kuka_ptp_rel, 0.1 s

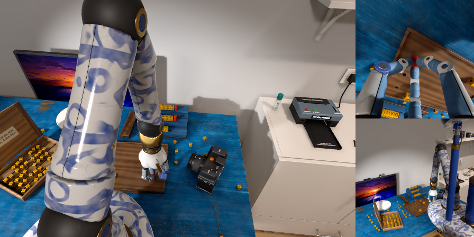R joints 13 33 -1 137 3 10 -106, 358 -71 47, 0 0 -100, 0 100 0, 8, tips 0 -12 146, 11 6 146, -10 6 146. Torso joints 589. Base. Camera -78 -167 731, 73 3 -68, 7 -100 3

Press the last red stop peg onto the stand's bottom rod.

PTP_REL {A1 -0.05, A2 -2.07, A3 -0.14, A4 0.08, A5 -0.23, A6 1.97, A7 0.16}
GRIP(0.0)
